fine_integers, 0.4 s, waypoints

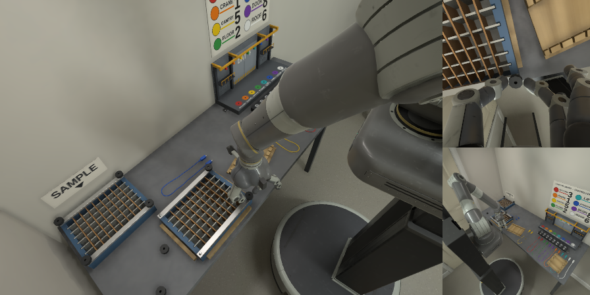R 361 244 868, 0 0 -100, -34 -94 0, 28, tips 0 -27 176, 30 95 176, 0 24 178, -30 95 176. Base. Camera 165 565 1556, 43 -47 -77, -79 -61 -7
36135,24412,86846,-30906,5454,24,2801,0,-2724,17598,3034,9482,17617,0,2407,17798,-3034,9496,17599,0,0,0

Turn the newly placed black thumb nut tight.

36173,24403,86913,-30504,-7446,22,3132,0,-2867,17596,3034,11182,16717,0,2579,17797,-3034,11296,16599,-9,2,2
